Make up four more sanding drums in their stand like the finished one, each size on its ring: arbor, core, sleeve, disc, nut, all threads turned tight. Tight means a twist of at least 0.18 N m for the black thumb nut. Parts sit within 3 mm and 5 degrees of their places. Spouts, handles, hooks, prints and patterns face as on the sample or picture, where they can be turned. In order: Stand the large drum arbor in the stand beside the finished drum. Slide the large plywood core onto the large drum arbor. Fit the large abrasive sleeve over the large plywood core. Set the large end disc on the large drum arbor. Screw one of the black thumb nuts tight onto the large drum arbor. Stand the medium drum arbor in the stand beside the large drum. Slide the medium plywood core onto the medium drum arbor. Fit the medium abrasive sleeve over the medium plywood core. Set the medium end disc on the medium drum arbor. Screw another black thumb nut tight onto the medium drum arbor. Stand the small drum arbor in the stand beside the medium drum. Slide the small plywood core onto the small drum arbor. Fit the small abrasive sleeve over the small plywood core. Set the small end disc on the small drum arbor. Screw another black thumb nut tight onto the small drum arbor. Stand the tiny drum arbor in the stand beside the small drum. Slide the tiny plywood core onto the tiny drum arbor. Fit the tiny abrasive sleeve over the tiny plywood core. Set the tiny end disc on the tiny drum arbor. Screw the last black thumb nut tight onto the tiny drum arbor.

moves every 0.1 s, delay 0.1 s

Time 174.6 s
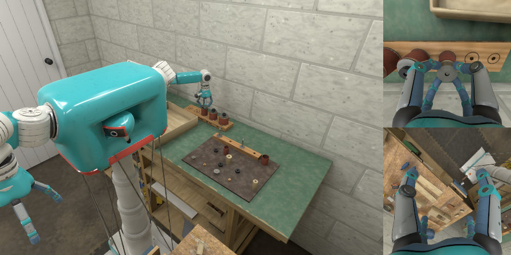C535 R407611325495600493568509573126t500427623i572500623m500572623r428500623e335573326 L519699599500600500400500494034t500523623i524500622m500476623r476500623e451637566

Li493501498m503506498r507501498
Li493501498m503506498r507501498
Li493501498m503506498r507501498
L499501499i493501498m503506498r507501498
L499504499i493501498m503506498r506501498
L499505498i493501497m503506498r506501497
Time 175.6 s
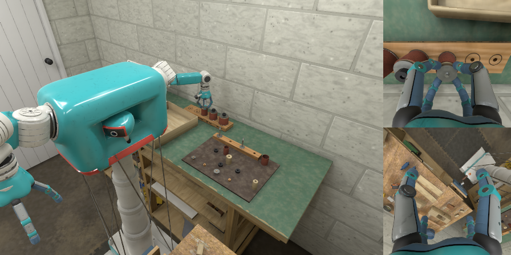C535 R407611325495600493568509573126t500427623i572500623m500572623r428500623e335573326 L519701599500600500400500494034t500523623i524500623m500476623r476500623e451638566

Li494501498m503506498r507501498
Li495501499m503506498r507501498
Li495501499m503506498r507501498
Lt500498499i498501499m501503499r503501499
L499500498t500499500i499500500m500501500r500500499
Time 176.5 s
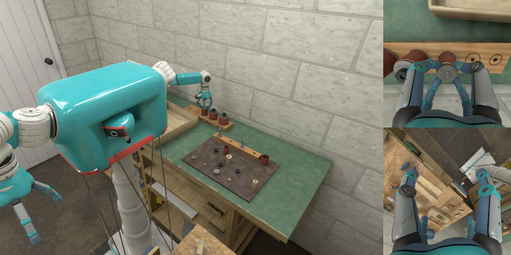C535 R407611325495600493568509573126t500427623i572500623m500572623r428500623e335573326 L519701599500600500400500494037t500525623i525500623m500475623r475500623e452638566

L500478485500499500500t500504500i504500500
L502479468500497500500t500503500i503500500m500497500r497500500
L504484456500495500500
L506490451500493500500
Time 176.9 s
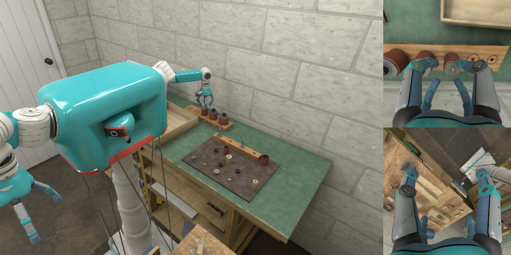C535 R407611326495600493568509573126t500427623i572500623m500572623r428500623e335573326 L520693592500600500400500492047t500530623i530500623m500470623r470500623e449636566

L507495448499492500500
L506499447499492500500
L505500448499491500500
L505500448500491500500e521521490
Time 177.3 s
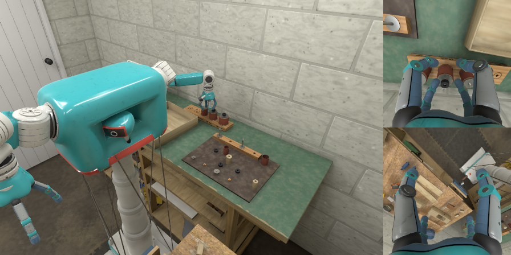C535 R407611325495600493568509573126t500427623i572500623m500572623r428500623e335573325 L523690571500600500402500481049t500531623i531500623m500469623r469500623e449640564

L506500447500490500500e523520490
L507501447499490500500e525507499
L506501448499490501500e527496506
L505501448500490501500e531494506
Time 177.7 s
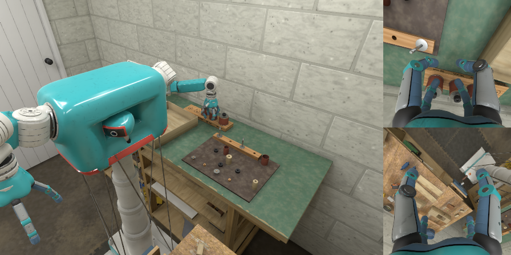C535 R407611325495600493568509573126t500427623i572500623m500572623r428500623e335573326 L526690548500600500406500467049t500531623i531500623m500469623r469500623e454647561

L505501449500490500500e533498502
L506503448499490500500e536500500
L506507448499491500500e539500497
L505511451500492500500e537504492
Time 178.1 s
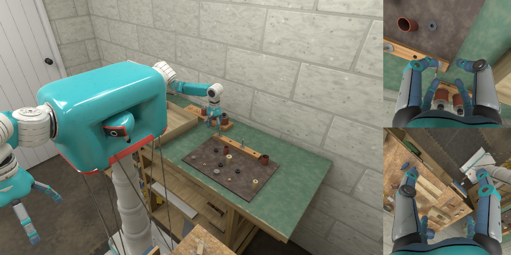C535 R407611325495600493568509573126t500427623i572500623m500572623r428500623e335573326 L529691526500600500412500453049t500531623i531500623m500469623r469500623e467645562

L504517458500492500500e528513486
L503522468499493500500
L501522479499495500500
L499517490500497500500
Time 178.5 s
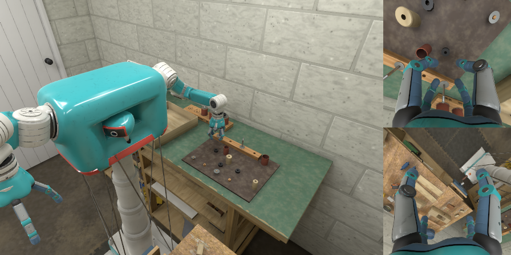C535 R407611325495600493568509573126t500427623i572500623m500572623r428500623e335573326 L532698508500600500418500443049t500531623i531500623m500469623r469500623e480651556

L499511496
L499507498
L499504499
L498503499
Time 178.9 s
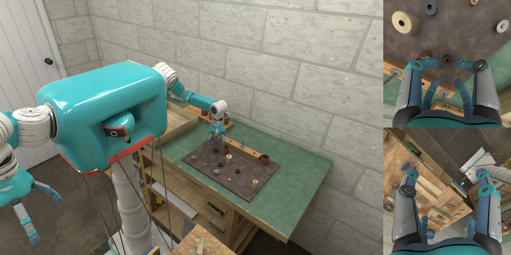C535 R407611325495600493568509573126t500427623i572500623m500572623r428500623e335573326 L532703505500600500419500441049t500531623i531500623m500469623r469500623e480654554

hold
hold
hold
L499513499
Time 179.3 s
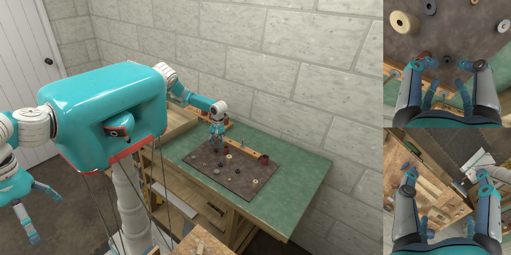C535 R407611325495600493568509573126t500427623i572500623m500572623r428500623e335573326 L532704505500600500419500441049t500531623i531500623m500469623r469500623e479654554

L499525499
L498529499
L498527499
L499520498500500500500
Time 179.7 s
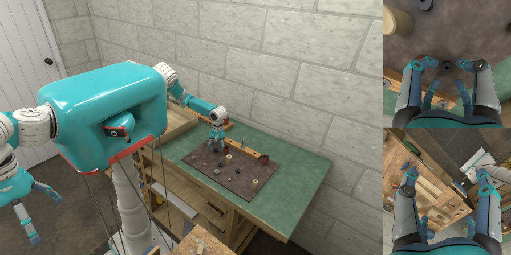C535 R407611325495600493568509573126t500427623i572500623m500572623r428500623e335573325 L532714505500600500419500441049t500531623i531500623m500469623r469500623e477656552

L499512498
L499506499
L499503499
hold
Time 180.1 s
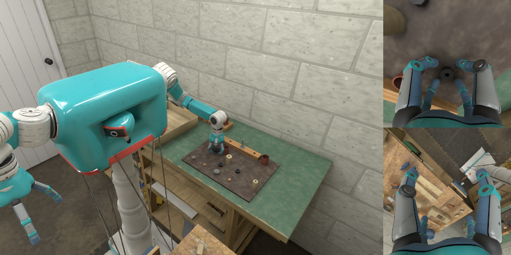C535 R407611325495600493568509573126t500427623i572500623m500572623r428500623e335573326 L532718505500600500419500441049t500531623i531500623m500469623r469500623e476658551

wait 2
Lt500496500i496500500m500506500r505500500
hold
Lt500496500i496500500r505500500
Lt500496500i496500500m500506500r505500500
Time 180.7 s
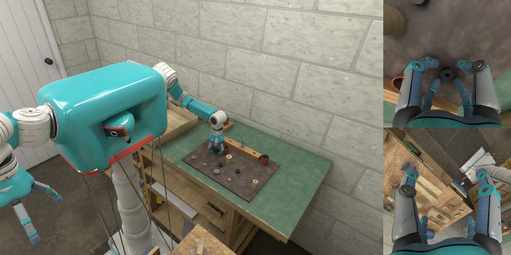C535 R407611325495600493568509573126t500427623i572500623m500572623r428500623e335573326 L532719505500600500419500441042t500528623i528500623m500472623r472500623e476658551

Lt500496500i496500500m500506500r505500500
Lt500496500i496500500m500506500r505500500
Lt500496500i496500500m500506500r505500500
Lt500496500i496500500m500506500r505500500
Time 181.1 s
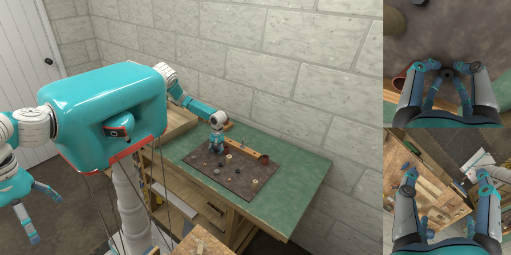C535 R407611325495600493568509573126t500427623i572500623m500572623r428500623e335573326 L532719505500600500419500441033t500524623i525500623m500478624r477500623e476658551

Lt500496500i496500500m500506500r505500500
Lt500496500i495500500m500506499r505500500
Lt500496500i495500500m500506499r505500500
Lt500501500i495500500m500501499r501500500
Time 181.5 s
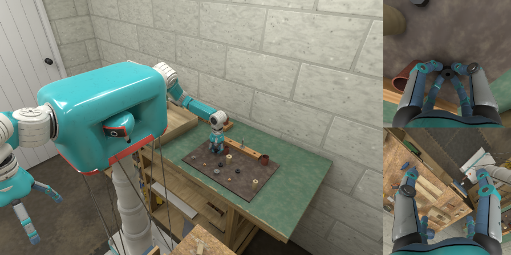C535 R407611325495600493568509573126t500427623i572500623m500572623r428500623e335573326 L532719505500600500419500441023t500520623i520500623m500484624r482500623e476658551

Lt500499500i499500500m500503499r502500499
Lt500493497i493500496m500510495r510500495
Lt500488495i486500493m500517492r517500492
Lr516500492
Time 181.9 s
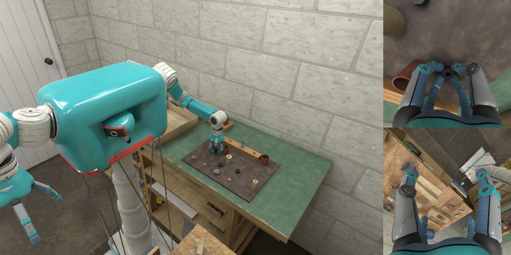C535 R407611325495600493568509573126t500427623i572500623m500572623r428500623e335573326 L532719505500600500419500441022t500520624i518500624m500484624r483500624e476658551

L498498499i487500494r515500493
L498493499m500515492
L498486500500498500500
L498481502500496500500
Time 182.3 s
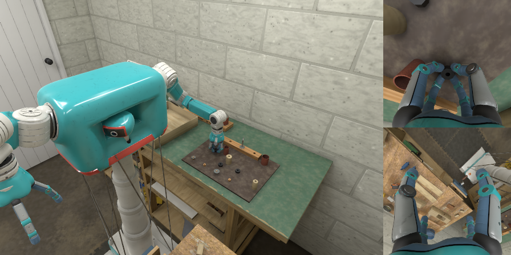C535 R407611325495600493568509573126t500427623i572500623m500572623r428500623e335573326 L532717505500600500419500441019t500518623i517500623m500486624r484500623e476657551

L498478506500493500500
L497476511500491500500
L496477516500489500500
L495480521500488500500
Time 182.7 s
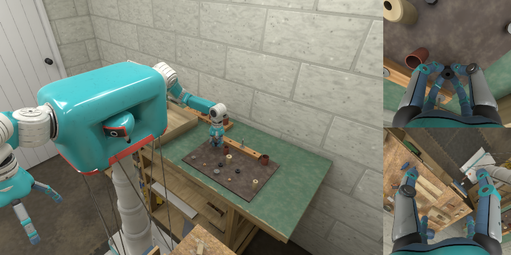C535 R407611325495600493568509573126t500427623i572500623m500572623r428500623e335573325 L532708509500600499425500433019t500518623i517500623m500486623r484500623e475655554

L495483524500487501500
L495486525501486500500
L495489526501485500500
L495491528500484500500
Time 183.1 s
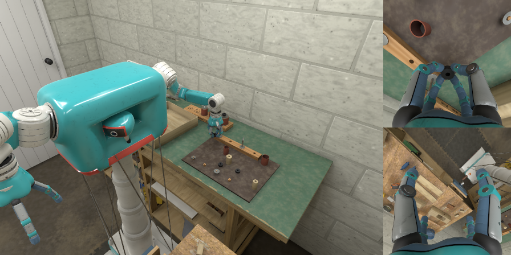C535 R407611325495600493568509573126t500427623i572500623m500572623r428500623e335573325 L530700518500600499438499421019t500518623i517500623m500486623r484500623e469651558

L495493528500484500500
L495494528500483500500
L495495528500483500500
L495496529500482500500
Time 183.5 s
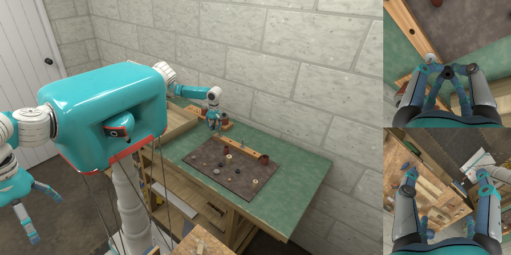C535 R407611325495600493568509573126t500427623i572500623m500572623r428500623e335573325 L529696531500600499459499409019t500518623i517500623m500486623r484500623e461649560

L495496529501482500500
L495496529501482500500
L495496529500482500500
L494495529500481500500
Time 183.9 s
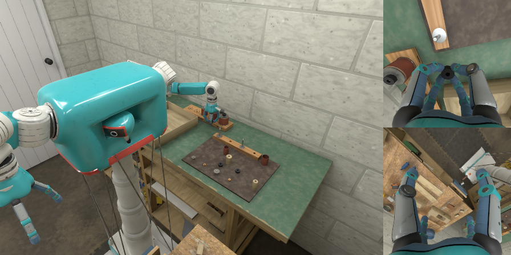C535 R407611325495600493568509573126t500427623i572500623m500572623r428500623e335573325 L527694546500600500489500401019t500518623i517500623m500486623r484500623e454647560

L494495528500481500500
L495496528500482500500
L495496529500482500500
L495496529501482500500
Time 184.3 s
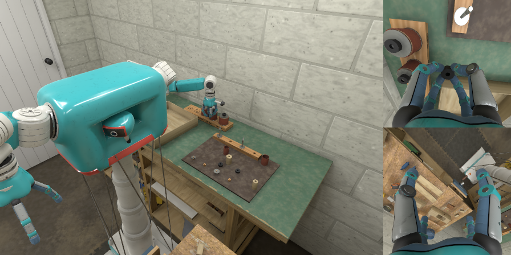C535 R407611325495600493568509573126t500427623i572500623m500572623r428500623e335573325 L525692559500600499518499402019t500518623i517500623m500486623r484500623e450647560

L495496529501483500500
L495496529500483500500e511494505
L495496528500484500500
L495496529500484500500
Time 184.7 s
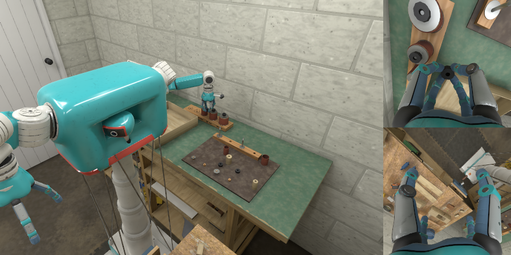C535 R407611325495600493568509573126t500427623i572500623m500572623r428500623e335573326 L523690573500600500543500410019t500518623i517500623m500486623r484500623e449645561

L495498529500485500500
L495499529500486500500
L495500527501487500500
L495501526501487500500
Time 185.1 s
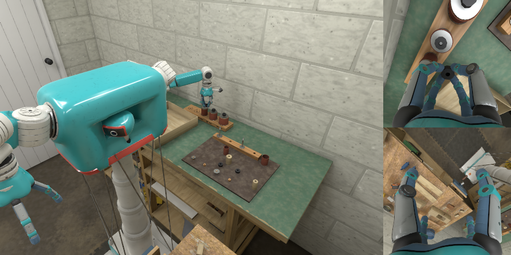C535 R407611325495600493568509573126t500427623i572500623m500572623r428500623e335573326 L521689584500600499561499421019t500518623i517500623m500486623r484500623e450643562

L496504522500489500500
L497507517500490500500
L497508511501493499500
L498508506501496499500
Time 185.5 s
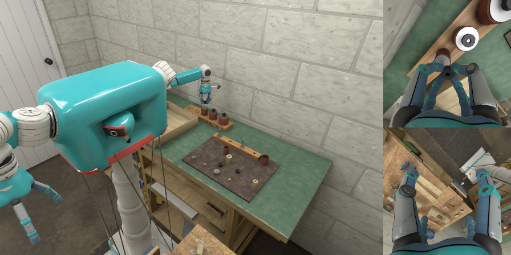C535 R407611325495600493568509573126t500427623i572500623m500572623r428500623e335573326 L519691597500600499576500435019t500518623i517500623m500486623r484500623e452642563

L498507502500498500500
L499506500
L499504498
L499503498
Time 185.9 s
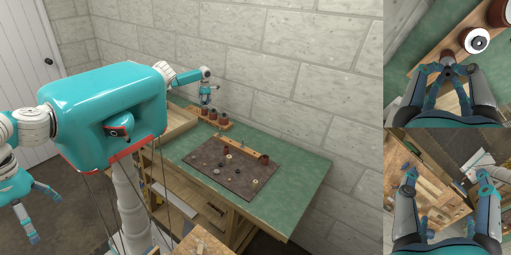C535 R407611325495600493568509573126t500427623i572500623m500572623r428500623e335573326 L519694599500600500578500438019t500518623i517500623m500486623r484500623e453643562

L499502498
hold
L499501498
hold
L498501498
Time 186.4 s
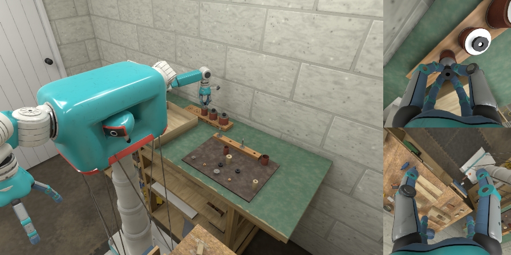C535 R407611325495600493568509573126t500427623i572500623m500572623r428500623e335573326 L519694599500600500578500438019t500518623i517500623m500486623r484500623e453644562

hold
Lt500489495i488501494m499515492r514501493
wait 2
L498502498
L498503499
L498503499
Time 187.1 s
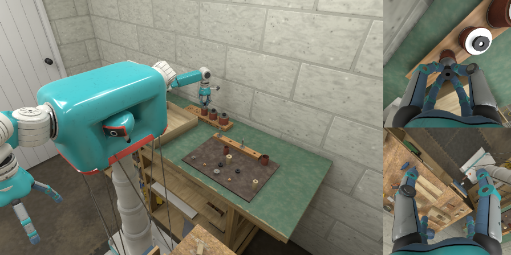C535 R407611325495600493568509573126t500427623i572500623m500572623r428500623e335573326 L519695599500600500578500438019t500518623i517500623m500486623r484500623e452644562

L498503498
L499505498
L499506498
L499505498
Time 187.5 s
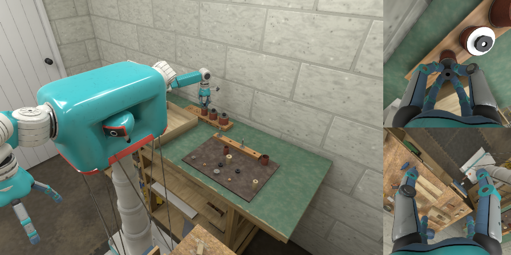C535 R407611325495600493568509573126t500427623i572500623m500572623r428500623e335573326 L519697599500600500578500438019t500518623i517500623m500486623r484500623e453644562

L499503498
L499502498
hold
hold
L499501498500511500500t500487493i485501492m499518490r517501491
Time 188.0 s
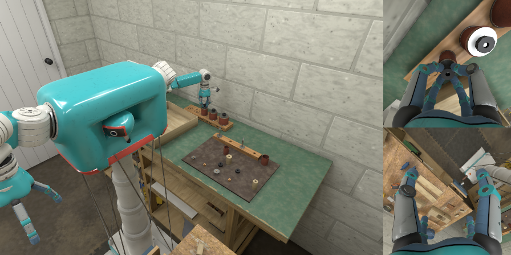C535 R407611325495600493568509573126t500427623i572500623m500572623r428500623e335573326 L519698599500600500578500438019t500518623i517500623m500486623r484500623e453645561

L499501499500525500500t500486492i483501491m499520488r518501490
L499501499500538500500t500485492i482501491m499521488r519501490
L499501499500547500500i483501491m499520488r519501490
L499501499500551500500t500486493i483501491m499520488r519501490
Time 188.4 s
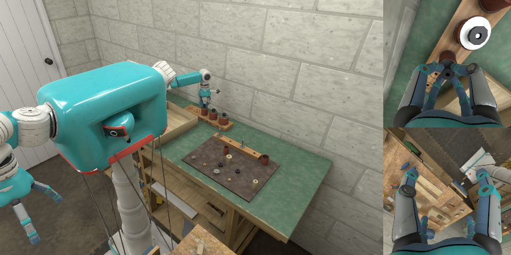C535 R407611325495600493568509573126t500427623i572500623m500572623r428500623e335573326 L519698599500600500553500415018t500518623i516500622m500486623r484500623e452642563

L499501499500552500500
L499501499500552500500
L499501498500551500500
L499501498501552500500
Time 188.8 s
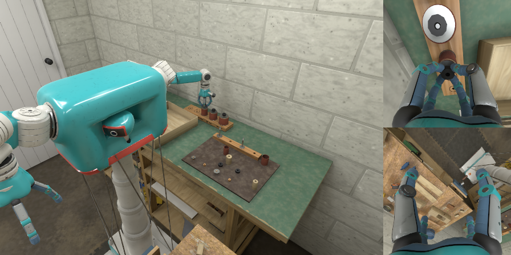C535 R407611325495600493568509573126t500427623i572500623m500572623r428500623e335573326 L519698600499600499478499402018t500518623i517500622m500486623r484500623e451636566

L499501498500552499500
L499501498500552500500
L499501498500552500500
L499501498500552500500e518503501
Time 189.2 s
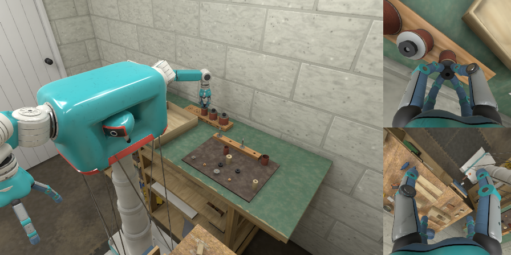C535 R407611325495600493568509573126t500427623i572500623m500572623r428500623e335573326 L519698599500600500421500438018t500518623i517500622m500486623r484500623e451631569

L499501498500552500500
L499501497501552500500e517503501
L499501498501552500500e516508499
L499501498500552500500t500490495i488501495m499515493r513501494
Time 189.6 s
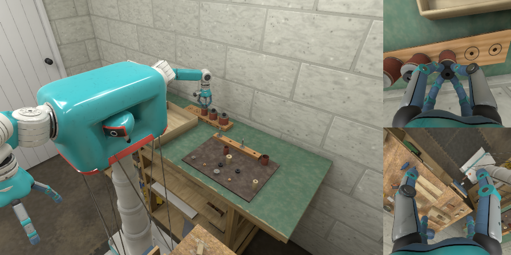C535 R407611325495600493568509573126t500427623i572500623m500572623r428500623e335573326 L520698599499600501403499522018t500518623i517500622m500486623r484500623e451629569

L499501497500552500500t500488494i486501493m499517491r515501492e516509498
L498501498500552500500t500487493i484501492m499519489r517501491
L498501498500552500500t500490495i488501494m499515492r513501494e516504500
L498501498500553499500t500488494i486501493m499517490r515501492e516508499
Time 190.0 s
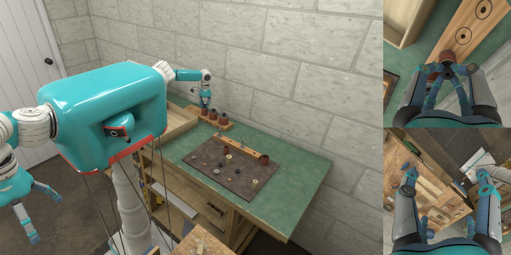C535 R407611325495600493568509573126t500427623i572500623m500572623r428500623e335573326 L519698599500600500446499584019t500518623i517500622m500486623r484500623e451630569

L498501498500553499500i485501493m499518490r516501492
L498501498501552500500t500487493i484501492m499519489r517501491e516508499
L498500498501552500500t500486493i482501491m499521488r519501490
L498500498500552500500i482501491m499521488r519501490e517501502
